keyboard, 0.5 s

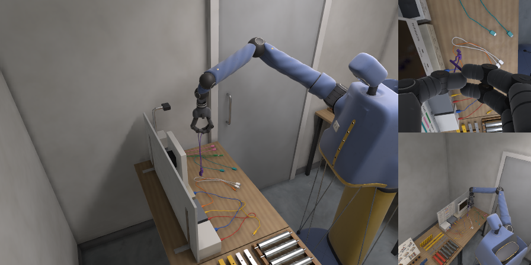R -7 991 1470, 1 100 -2, 99 0 15, 0, tips 0 -9 159, 15 5 160, -15 5 160. Base. Camera 1389, -2 56 83, 100 3 0

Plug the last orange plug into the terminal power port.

-
